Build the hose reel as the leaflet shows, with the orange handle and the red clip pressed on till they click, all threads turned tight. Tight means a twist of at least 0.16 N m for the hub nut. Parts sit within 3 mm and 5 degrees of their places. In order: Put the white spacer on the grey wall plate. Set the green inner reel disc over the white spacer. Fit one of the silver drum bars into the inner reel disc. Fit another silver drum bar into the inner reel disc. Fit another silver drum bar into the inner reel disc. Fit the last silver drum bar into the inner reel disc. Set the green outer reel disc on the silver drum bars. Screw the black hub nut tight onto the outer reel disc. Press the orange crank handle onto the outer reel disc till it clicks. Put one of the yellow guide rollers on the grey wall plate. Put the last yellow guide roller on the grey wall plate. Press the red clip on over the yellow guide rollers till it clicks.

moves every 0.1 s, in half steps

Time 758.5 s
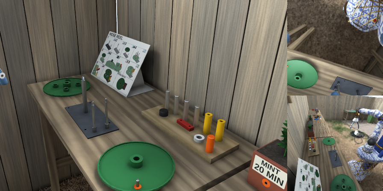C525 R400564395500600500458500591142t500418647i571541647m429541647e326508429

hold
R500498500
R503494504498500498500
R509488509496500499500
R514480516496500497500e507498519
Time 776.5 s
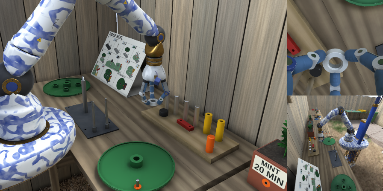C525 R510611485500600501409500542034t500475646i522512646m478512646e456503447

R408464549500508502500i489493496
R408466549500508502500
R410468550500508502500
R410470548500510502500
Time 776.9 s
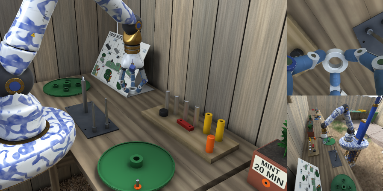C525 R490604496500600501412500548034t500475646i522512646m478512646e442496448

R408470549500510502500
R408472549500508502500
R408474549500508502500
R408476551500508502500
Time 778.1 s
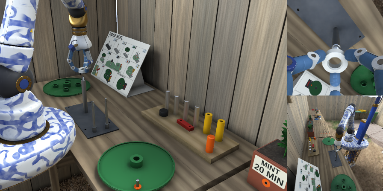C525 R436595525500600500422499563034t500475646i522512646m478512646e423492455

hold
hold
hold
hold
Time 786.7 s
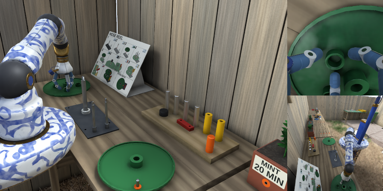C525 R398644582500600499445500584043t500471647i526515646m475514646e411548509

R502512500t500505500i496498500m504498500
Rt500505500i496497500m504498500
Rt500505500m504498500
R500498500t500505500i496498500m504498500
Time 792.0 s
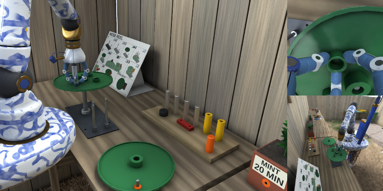C525 R433605510500600500484499599024t500482645i518512646m484512645e419489449

R502534500502498500500
R502540500
R502546500500498500500
R500548502
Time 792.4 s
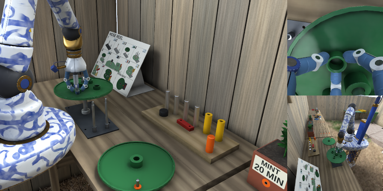C525 R433614509500600500482499598024t500482645i519511646m484511645e422491454

R500550502
R500550500
R500550500
R502552500
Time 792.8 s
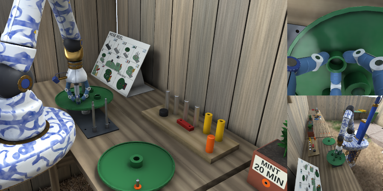C525 R433626509500600500482500598024t500482645i518511645m484511645e426496463

R500548500
R500544500
R502536500
R502530500
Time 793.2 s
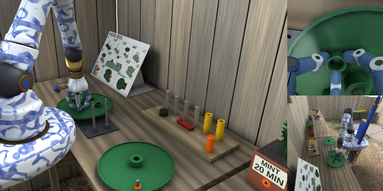C525 R433636509500600500482500598024t500482645i518511645m484511645e428501471

R500522500
R500514500i456477457
R500506500
hold
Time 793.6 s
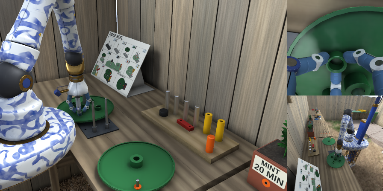C525 R433640509500600501482499598024t500482645i518512645m484511645e429503475

hold
Rt500518491i473486483m526485483
Rt500499500i499500500m501500500
Ri501500500m499500500
Rt500499500i501501500m499501500
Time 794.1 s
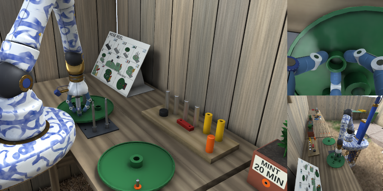C525 R433640509500600501482499598029t500479646i521513646m481512646e429503474

Rt500499499
Rt500498499i501501499m499501499
Rt500491500i507504500m492504500
Rt500491501i509505500m490505500
Ri506502501m493503501
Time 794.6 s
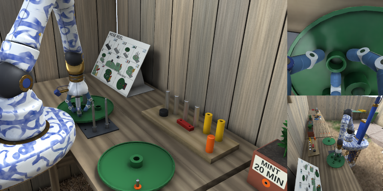C525 R433640509500600501482499598039t500473645i524515646m478514646e429503474

Rt500497501i502500501
hold
hold
Rm500499500
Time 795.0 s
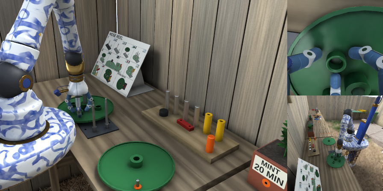C525 R433640509500600501482499598048t500468647i528516647m472516647e429503474

hold
hold
R500482500
R502460500
R504440499
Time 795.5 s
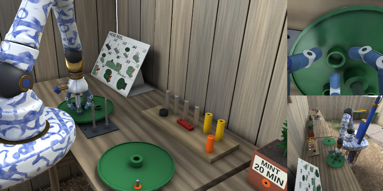C525 R433637509500600501482499598048t500468647i528516647m472516647e428501471

R510428499t500503500i497498500m503499500
R530420496t500504499i494496498m506497498
R552418493500502500500t500515495i481489492m518489492
R571428490500502498500t500504499i495497498m505497499
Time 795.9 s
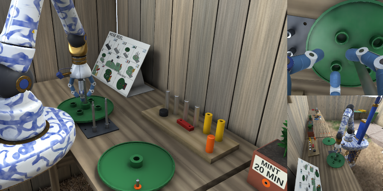C525 R440618509500600501483499598032t500475645i521511645m480512644e426493457

R585442489t500497501i504503502m496502502
R595456487500502498500t500493503
R601466486
R603476486499502496500
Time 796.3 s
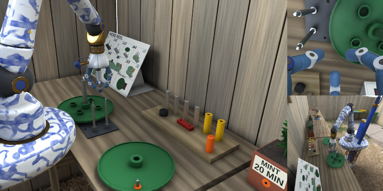C525 R460608506501600502483498599039t500472646i524514646m477513646e429492450

R603484486499504496500
R605488486501504496500
R607490486501502496500
R605494486501502496500
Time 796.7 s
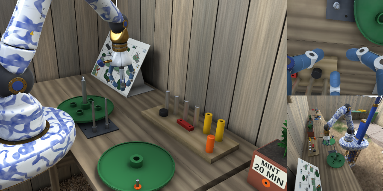C525 R484605503503600502485498599040t500472647i524514647m476514646e438495451

R605498488501502496500
R605502486501502496500
R605506486501502496500
R605508486501502496500
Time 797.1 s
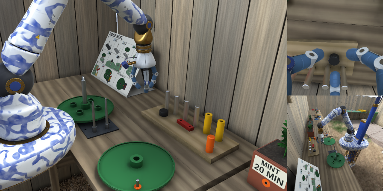C525 R504605500505600503487498599040t500472647i524514647m476514646e450501452

R603508486501502494500
R603510488501504494500
R605514488
R605516488501502496500
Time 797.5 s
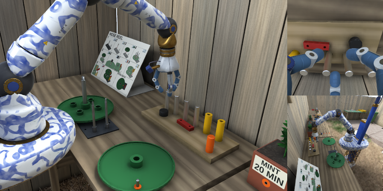C525 R528607497507600504489497599040t500472647i524514647m476514646e463511454

R603518488501502496500
R597522489501502496500
R591524488501502496500
R570524493501502496500
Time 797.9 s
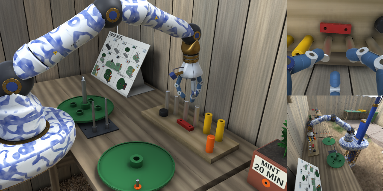C525 R553612493509600504490497599040t500472647i524514647m476514646e477528455

R544522496
R520512499
hold
hold
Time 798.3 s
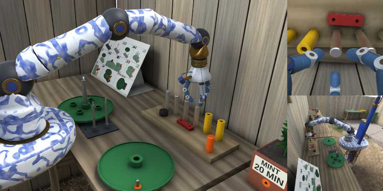C525 R559615493509599504491496599040t500472647i524514647m476514646e481535456

hold
hold
hold
R498514500502500498500
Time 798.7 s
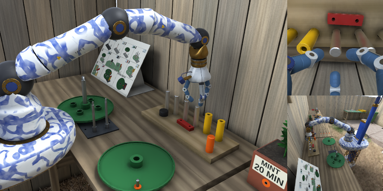C525 R558616493510599505491496599040t500472647i524514647m476514646e480534456

R498528498
R500534498
R500534500t500503500i498499500m502499500
R500528500t500505500i496498500m504498500
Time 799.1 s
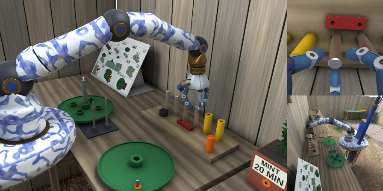C525 R558622493511599505491496599039t500473647i524514647m476514646e481536456

R500520500t500505500
R500512500t500505500i496497500m504498500
Rt500505500i496497500m503498500
Rt500505500i496497500m503498500
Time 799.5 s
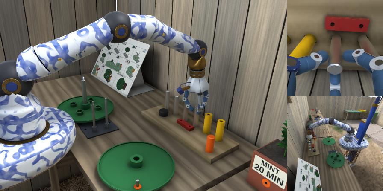C525 R558625493511599505491496599026t500480647i519511647m481511646e482537456

Rt500505500i496498500m504498500
Rt500505500i496498500m504498500
Rt500505500i495498500m504498500
Rt500501500i499500500m500499500
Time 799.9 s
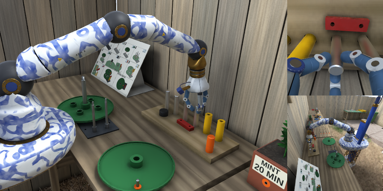C525 R558625493511599505491496599019t500484647i516509647m484510647e482537456

Rt500506497i492495496m507496496
R500496500t500511494i486491491m514492492
R500482500t500515492i481488488m519489489
R496462499i482489489
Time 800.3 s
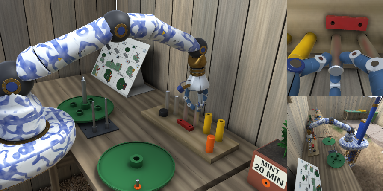C525 R558623493511599505491496599016t500486646i515508646m485509646e481536456

R483446496i482490489
R467436494m517490490
R440436492
R416442491
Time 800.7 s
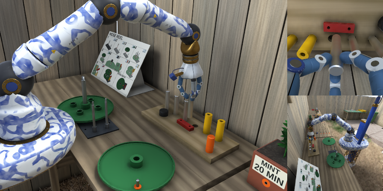C525 R548609491512599505491496599016t500486646i515508646m485509646e474523453

R406450490500500502500
R402456491
R398462491
R396466494
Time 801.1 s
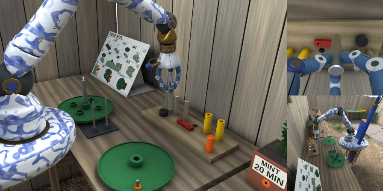C525 R526600490512599506491495599016t500486646i515508646m485509646e458504448

R397470498
R397472500
R395474502
R394476506
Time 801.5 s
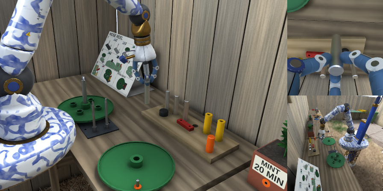C525 R503594490512599506491495599016t500486646i515508646m485509646e440493444

R394478508
R395480512
R395482518
R396484522501500504500
